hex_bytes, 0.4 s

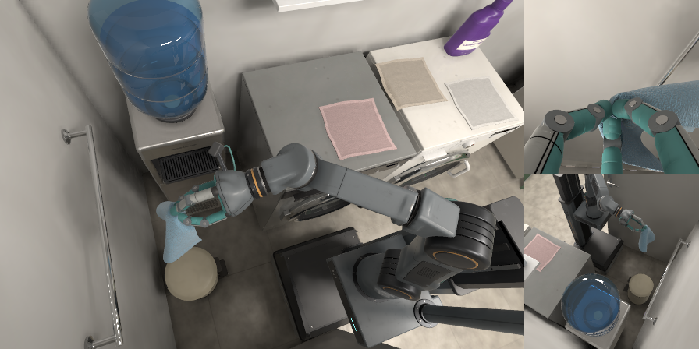R -100 591 152, -91 27 -30, 26 96 9, 0, tips 0 -7 147, 8 4 148, -7 5 147. Camera 1057, 10 92 37, 99 -11 0

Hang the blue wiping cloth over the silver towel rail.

7E97EA8118027EC7F8AC9800800800800800800800800800
